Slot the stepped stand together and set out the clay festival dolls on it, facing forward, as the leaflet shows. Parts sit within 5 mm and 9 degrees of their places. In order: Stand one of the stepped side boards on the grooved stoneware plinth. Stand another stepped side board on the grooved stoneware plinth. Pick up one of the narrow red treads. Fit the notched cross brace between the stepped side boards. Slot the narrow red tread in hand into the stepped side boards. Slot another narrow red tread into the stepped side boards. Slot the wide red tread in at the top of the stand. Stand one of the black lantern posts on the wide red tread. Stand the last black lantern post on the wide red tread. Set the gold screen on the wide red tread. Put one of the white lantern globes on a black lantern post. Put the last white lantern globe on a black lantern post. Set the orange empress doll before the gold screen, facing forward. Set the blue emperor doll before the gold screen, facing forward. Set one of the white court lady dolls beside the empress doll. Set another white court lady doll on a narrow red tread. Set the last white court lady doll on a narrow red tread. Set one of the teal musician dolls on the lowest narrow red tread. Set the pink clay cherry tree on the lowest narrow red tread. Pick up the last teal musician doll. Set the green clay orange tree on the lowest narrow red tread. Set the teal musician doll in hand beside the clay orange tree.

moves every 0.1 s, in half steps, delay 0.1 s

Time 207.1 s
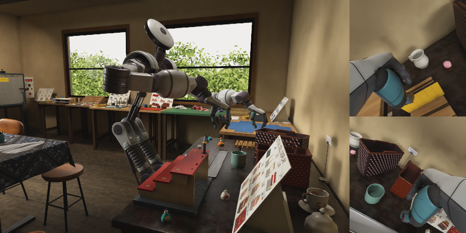C509 R567563558505600496594494465018t521531653i522585655m509554592e443507507 L661585675506600498407507535024t521464653i530420655m506419654e569537782

R560530594e609556519
R558534592501500499500e606552525
R559534591e605552532
R558538590e604556539
R558536590e601552545
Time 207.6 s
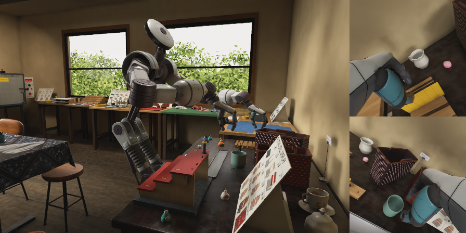C509 R582571582505600497594494465018t521531653i522585655m509554592e471521515 L661585675506600498407507535024t521464653i530420655m506419654e569537782

R558542590e596552551
R558542590e591550555
R557544588e586548558
R555550587e579548562
R554552585e575546567
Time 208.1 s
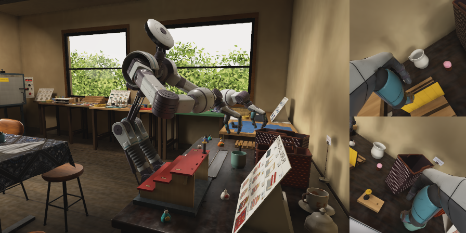C509 R598584607505600497594494465018t521531653i522585655m509554592e495534530 L661585675506600498407507535024t521464653i530420655m506419654e569537782

R552552584501500499500e569542567
R549556578e562542565
R543550564e548534557
R529540545
R516522524
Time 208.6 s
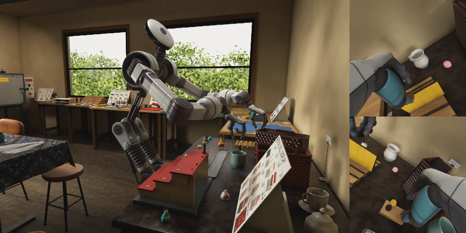C509 R609596625505600498593495465018t521531653i522585655m509554592e509543546 L661585675506600497407507535024t521464653i530420655m506419654e569537782

R504510510
R501500501
hold
hold
R510514501
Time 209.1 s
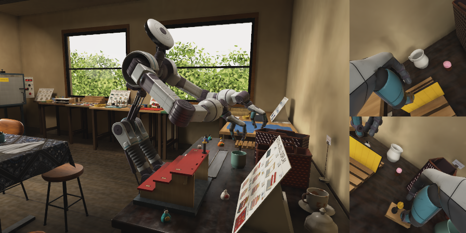C509 R610598627506600498594494465018t521531653i522585655m509554592e510544547 L661585675506600497407507535024t521464653i530420655m506419654e569537782

R518530501t500503500i500499500
R517544500t500502500
R513548498t501506499i501495499m500500499e499514510
R506546500t500501500i500498500m500500501e497512509
R503536500t500502500i500498500m499500500e496512507
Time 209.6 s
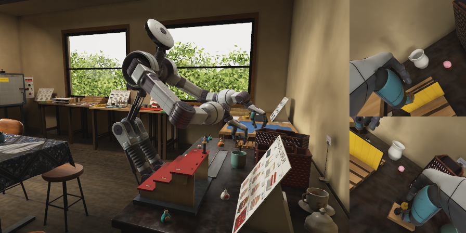C509 R614608627505600498594494465013t522535653i523582654m509554592e510547550 L661585675506600497407507535024t521464653i530420655m506419654e569537782

R499522501t500499501i500501501m500500501e496508504
Rt500501500i500499500
R500500500t500499500i500499500
Rt500502500i500498500
Rt500505500i501495500
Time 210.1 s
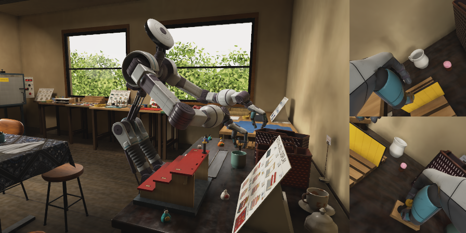C509 R614611627506600498594494465013t522535653i523582655m509554593e509549550 L661585675506600497407507535024t521464653i530420655m506419654e569537782

hold
R500502500t500505500i501495500
Rt500502499
Rt500505499i500494499m500500497
Rt500502500i500498500m499501500
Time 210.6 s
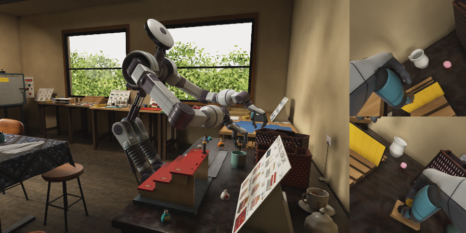C509 R614611627506600498594494465003t522542653i524575655m509554592e509549550 L661585675506600497407507535024t521464653i530420655m506419654e569537782

Rt499502500i500496500
Rt499498500i500501500
Rt500502499i501497499m500500499
Rt501505498i501495498m501499496
Rt501506499i501494499
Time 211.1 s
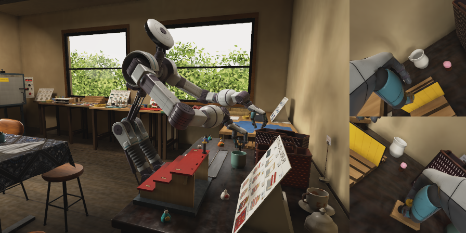C509 R614611627506600498594494465000t522543652i525572654m508555591e509549551 L661585675506600497407507535024t521464653i530420655m506419654e569537782

Rm500500496
Rt500505499m500500496
Rt500506499i500494498m500500496
R500498500m500500496
R500486500i501494498m500500496
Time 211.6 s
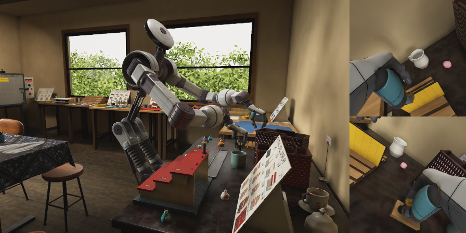C509 R614611627506600498594494465000t521543653i524572655m509554585e509549551 L661585675506600497407507535024t521464653i530420655m506419654e569537782

R500472497
R494446489m500500496
R485426478e495466468
R477414458e484454451
R465414441m500501499e468452441
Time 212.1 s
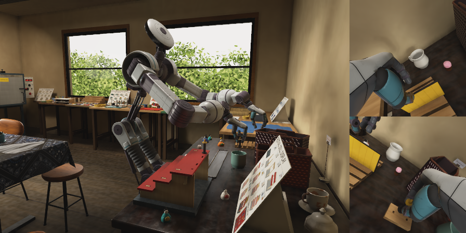C509 R610594621506600498593493465000t521543653i524572655m509554579e508542544 L661585675506600497407507535024t521464653i530420655m506419654e569537782

R456420427e452452434
R451430419e440454433
R448440413e431454433
R446446412e424452435
R445452408e416452438
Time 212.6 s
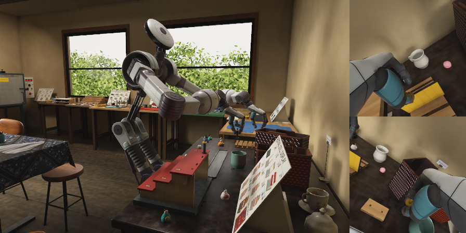C509 R599579602506600498593493465000t521543653i524572655m509555579e492530527 L661585675506600497407507535024t521464653i530420655m506419654e569537782

R445454405e410452441
R442460405e406452445
R442464405e402450452
R442464405e397448456
R442466402e396444464
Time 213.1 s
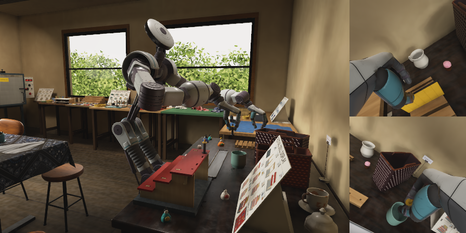C509 R584568577506600498593493465000t521543653i524572655m509555579e467517513 L661585675507600497407507535024t521464653i530420655m506419654e569537782

R440474403
R442472402
R440478403
R440478401
R442478402
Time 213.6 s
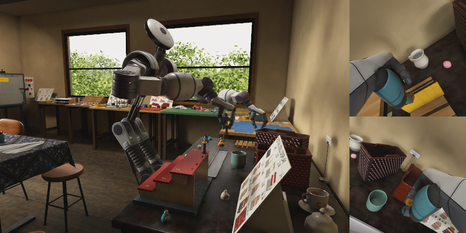C509 R569561552506600498594493465000t521543653i524572655m509555579e439504507 L661585675506600497407507535024t521464653i530420655m506419654e569537782

R439480402
R439482402
R440484401
R440488401
R440488401
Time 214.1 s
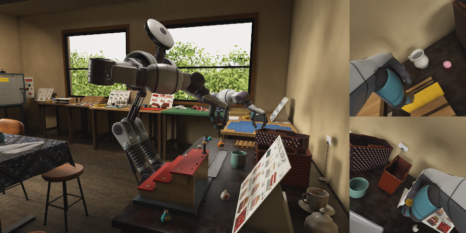C509 R554557526506600498594494465000t521543653i524572655m509555579e414490508 L661585675506600497407507535024t521464653i530420655m506419654e569537782

R440490401
R439492399
R439496399
R440498401e448472519
R440500401
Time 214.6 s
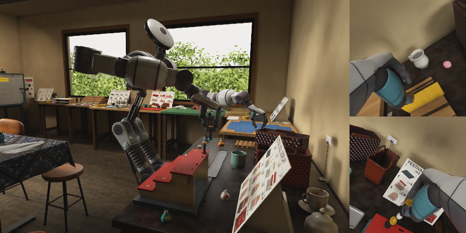C509 R538555500506600498594494465000t521543653i524572655m509555579e398480513 L661585675506600497407507535024t521464653i530420655m506419654e569537782

R440502401
R438510401
R440512401
R442518402
R442528405
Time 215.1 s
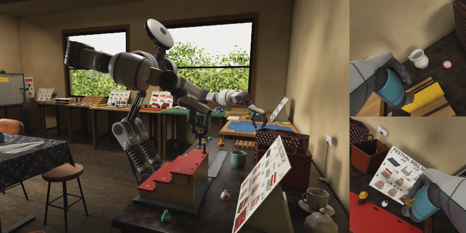C509 R521558471506600498594494465000t521543653i524572655m509555579e391475517 L661585675506600497407507535024t521464653i530420655m506419654e569537782

R446544412
R454556424
R468554447
R481540468
R491520486t502506498
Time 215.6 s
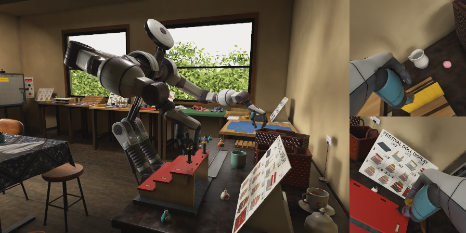C509 R513569456506600498594494465000t521543653i524572655m509555579e392476516 L661585675506600497407507535024t521464653i530420655m506419654e569537782

hold
hold
hold
R509504506
R516506510
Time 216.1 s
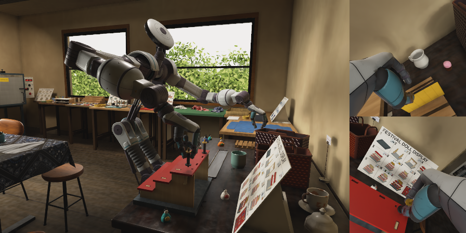C509 R513570456506600498594494465000t522543653i524572655m509555579e393476516 L661585675506600497407507535024t521464653i530420655m506419654e569537782

R521508512501500501500
R519508512
R511508508
R504506501
R500504497
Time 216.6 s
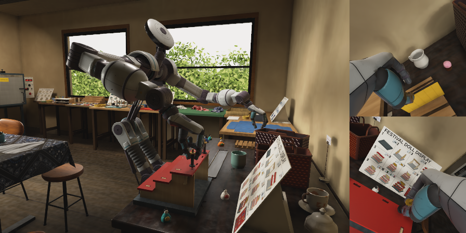C509 R516572459505600498594495465000t522543653i524572655m509555579e395478515 L661585675506600497407507535024t521464653i530420655m506419654e569537782

R500504497
R501506499
R503506500
R500508500
R499508501
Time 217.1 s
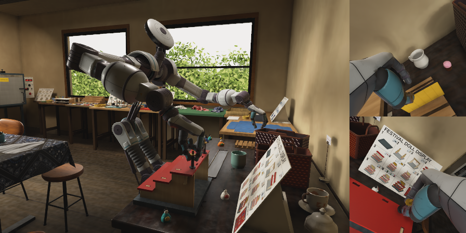C509 R517574458505600498594495465000t522543653i524572655m509555579e395478514 L661585675506600497407507535024t521464653i530420655m506419654e569537782

R499506501
hold
hold
Rt500506498 L503516500
L503532500500500497500
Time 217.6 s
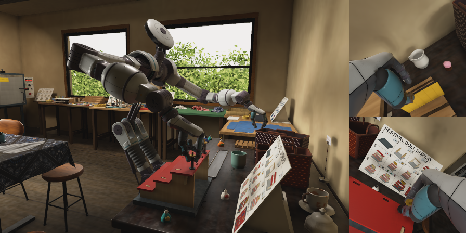C509 R516574458505600498594495465000t522543653i524572655m509555579e396479514 L661586675506600497407507535024t521464653i530420655m506419654e569538782

L500542500
L500542500
R500500500 L500540500
L500538500e496508499
L499532501
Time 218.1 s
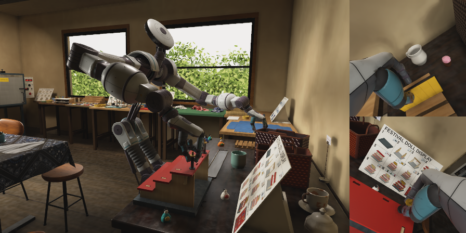C509 R516574458505600498594495465000t522543652i524572655m509555579e396479514 L661597675507600497407508536024t521464653i530420655m506419654e567541781

L499526501
L500516500
hold
L500500500
Lt500499500i500502500m500501500
Lt500496500i500505500m500504500
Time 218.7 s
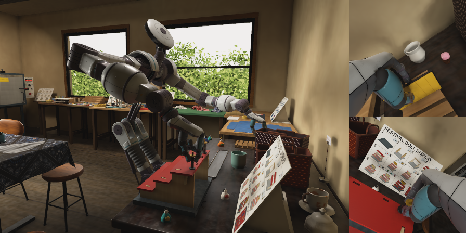C509 R516574458505600498594495465000t522543652i524572655m509555579e396479514 L661600675508600497407508535024t521464653i530420655m506419654e567543780

hold
Lt500496500i500505500m500504500
Lt500497500i500505500m500504500
Lt500497500i500505500m500504500
Lt500497501i500505500m500504501
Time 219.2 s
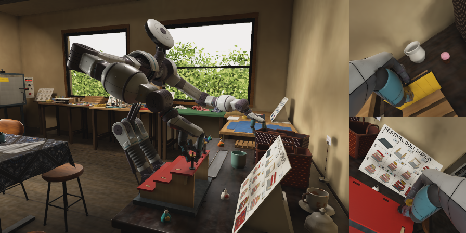C509 R516574458505600498594495465000t522543652i524572655m509555579e396479514 L661600675508600497407508535013t521459653i530427655m506425654e567543780

Lt500497501i500505500m500504501
Lt500496500i500506500m500505500
Lt500494500i500505500m500506500
Lt500498500i500502500m500506500
Lt500496498i499503498m500500499
